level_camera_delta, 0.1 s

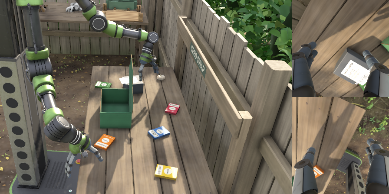R -200 940 953, 12 99 -3, -85 9 -53, 126, tips 0 -75 146, 12 74 147, -12 74 147. L 74 911 1757, 22 97 -7, -73 11 -67, 118, tips 0 68 145, 12 -67 147, -12 -67 147. Base. Camera 1048, 3 52 85, 100 -6 0

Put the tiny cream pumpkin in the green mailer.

R499499501500500500500 L499500501500500500501t500500500i500500500m500500500 B526474492
